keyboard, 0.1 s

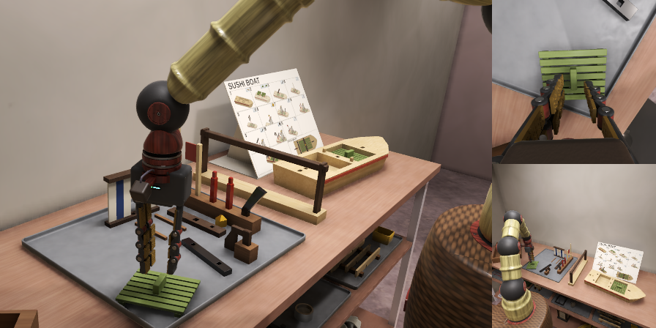R -115 480 766, 0 100 0, 98 0 -21, 32. Camera 562, 3 35 94, 100 -8 0

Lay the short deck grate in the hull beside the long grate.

> f1 w2
